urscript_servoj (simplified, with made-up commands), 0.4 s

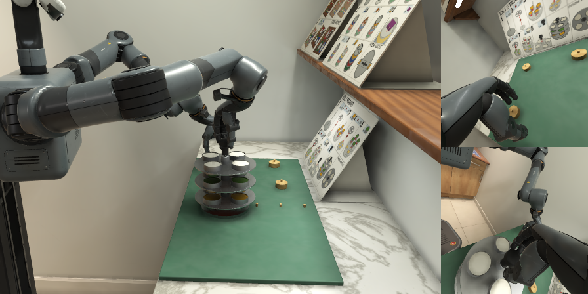R joints 92 58 -75 96 132 -68 -53, 540 -32 219, 0 1 -100, -26 97 1, 40, tips 17 18 124, 26 75 124, 6 75 125, -13 40 66. L joints 101 83 -118 128 49 -64 110, 556 264 102, 0 0 -100, -87 -50 0, 56, tips 17 -10 124, 27 -82 125, 6 -83 124, -13 -41 66. Torso joints 651. Base. Camera 344 -1139 561, 15 94 -31, 99 -16 0
right: servoj([1.6128, 1.0152, -1.3015, 1.6699, 2.3072, -1.1823, -0.9251])
right: rq_move(148)
right: set_thumb([0.017, 0.018, 0.124])
right: set_index([0.026, 0.075, 0.124])
right: set_middle([0.006, 0.075, 0.125])
right: set_ring([-0.013, 0.040, 0.066])
left: servoj([1.7550, 1.4471, -2.0660, 2.2414, 0.8551, -1.1170, 1.9214])
left: rq_move(106)
left: set_thumb([0.017, -0.010, 0.124])
left: set_index([0.027, -0.082, 0.125])
left: set_middle([0.006, -0.083, 0.124])
left: set_ring([-0.013, -0.041, 0.066])
set_torso([0.651])
set_base([0.000, 0.000, 0.0000])

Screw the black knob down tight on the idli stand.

right: servoj([1.6013, 0.7211, -1.2097, 1.2938, 2.3451, -1.7169, -1.5327])
right: set_index([0.026, 0.074, 0.124])
right: set_ring([-0.013, 0.040, 0.067])
left: servoj([1.7523, 1.4471, -2.0675, 2.2436, 0.8503, -1.1169, 1.9252])
left: set_thumb([0.017, -0.010, 0.123])
left: set_index([0.026, -0.082, 0.125])
left: set_middle([0.006, -0.083, 0.125])
set_torso([0.653])
